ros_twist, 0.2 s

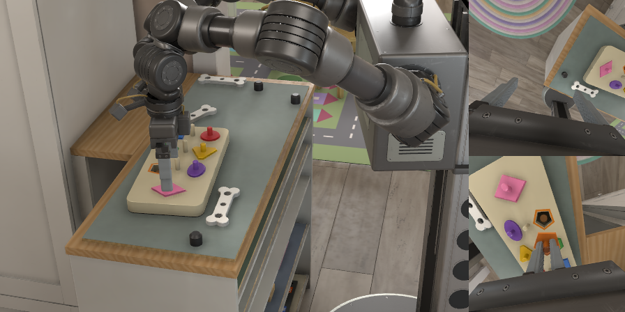R 605 -63 128, -1 0 -100, 96 -30 -1, 13. L 540 330 259, 0 0 -100, 0 -100 0, 110. Base. Camera 366 1593 1024, 3 -86 -51, -100 -2 -4

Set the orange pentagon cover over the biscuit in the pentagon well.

right_twist: {linear: {x: 0.027, y: 0.108, z: -0.130}, angular: {x: 0.03, y: -0.03, z: 0.21}}
right_gripper: {position: 0.007}
left_twist: {linear: {x: 0.000, y: 0.002, z: -0.001}, angular: {x: 0.00, y: 0.00, z: 0.00}}
left_gripper: {position: 0.110}
cmd_vel: {linear: {x: 0.000, y: 0.000}, angular: {z: 0.00}}
